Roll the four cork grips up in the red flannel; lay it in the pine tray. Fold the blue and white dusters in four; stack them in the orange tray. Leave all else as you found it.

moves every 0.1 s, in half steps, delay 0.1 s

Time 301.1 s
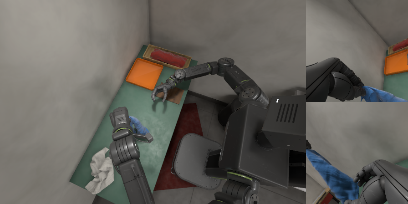C567 R511696335483503401401500517037t513514605i517564605m503564605r490565602l477566592e610696387 L475646295488595529523531408000t514467606i517457606m507459606r489462602l477460592e510633193

L506506493490538508500
L506508493490538508500
L506508493488538507500
L504508493490538508500
L506508493491538510500
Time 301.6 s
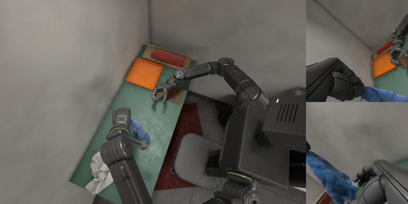C567 R511696335483503401401500517037t513514605i517564605m503564605r490565602l477566592e610696387 L477647294489596525495524403000t513468606i517457606m507459606r489462602l477460592e508636197

L506508491493538513500
L506510491495540513500
L506508491494540515500
L506510493494540515500e501484523
L506510493496540516500
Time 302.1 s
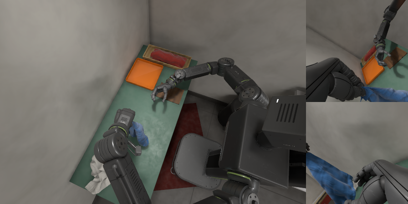C567 R511696335483503401401500517037t513514605i517564605m503564605r490565602l477566592e610696387 L479648292487597523467518407000t513468606i517457606m507459606r489462602l477460592e506638200

L506508491496540516500
L506508491496540516500
L506508491494538515500
L504508493495532511500
L503508495496526509500e504478517
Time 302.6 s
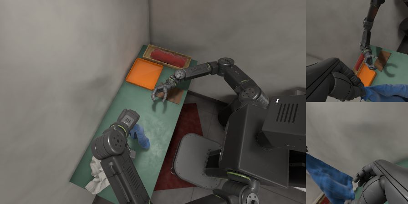C567 R511696335483503401401500517037t513514605i517564605m503564605r490565602l477566592e610696387 L481649291483596524441509420000t513468606i517457606m507459606r489462602l477460592e505638203

L501506496499516506500e505476514
hold
hold
hold
hold
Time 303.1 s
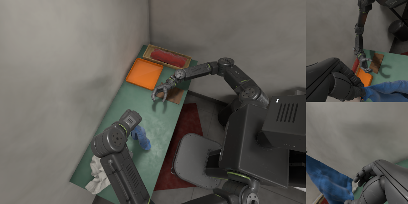C567 R511696335483503401401500517037t513514605i517564605m503564605r490565602l477566592e610696387 L482650290481595525431505427000t513468606i517457606m507459606r489462602l477460592e505638204

hold
hold
hold
hold
hold
